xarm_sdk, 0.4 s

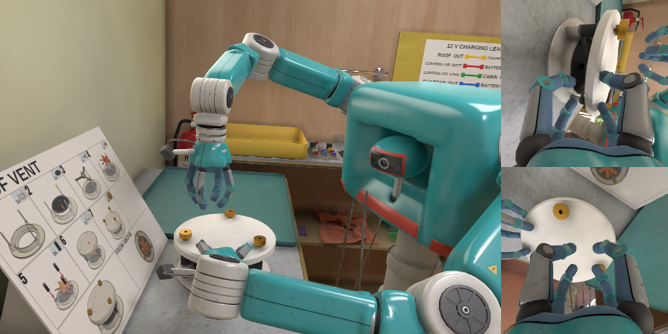R 509 -57 152, 0 1 -100, -60 -80 -1, 37, tips 0 -25 123, 25 0 124, 0 26 123, -25 0 123. L 505 72 69, -25 -87 -43, 58 -49 65, 48, tips 0 36 123, 26 0 121, 0 -26 121, -40 0 123. Base. Camera 666 677 454, -30 -91 -29, -95 30 6
right.set_servo_cartesian([508.6, -56.7, 151.6, -179.3, 0.3, -36.8])
right.set_gripper_position(252)
right.move_thumb(0.0, -25.2, 123.1)
right.move_index(25.3, 0.0, 123.5)
right.move_middle(0.0, 25.5, 123.1)
right.move_ring(-25.2, 0.0, 123.2)
left.set_servo_cartesian([505.4, 72.4, 69.5, 123.4, 39.1, 6.3])
left.set_gripper_position(325)
left.move_thumb(0.0, 36.2, 122.6)
left.move_index(25.7, 0.0, 121.0)
left.move_middle(0.0, -25.5, 121.1)
left.move_ring(-39.5, 0.0, 122.9)
base.move(0.0, 0.0, 0.0)

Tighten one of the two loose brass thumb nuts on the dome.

right.set_servo_cartesian([525.2, -45.0, 149.5, -179.4, -0.4, 12.0])
right.set_gripper_position(254)
right.move_thumb(0.0, -25.7, 123.1)
right.move_index(25.8, 0.0, 123.5)
right.move_middle(0.0, 25.3, 123.0)
right.move_ring(-25.8, 0.0, 123.1)
left.set_servo_cartesian([504.4, 72.8, 60.0, 125.1, 39.2, 7.4])
left.set_gripper_position(224)
left.move_thumb(0.0, 29.2, 121.5)
left.move_index(26.2, 0.0, 121.2)
left.move_middle(0.0, -25.9, 121.2)
left.move_ring(-28.8, 0.0, 121.8)
base.move(0.2, 0.0, 0.0)
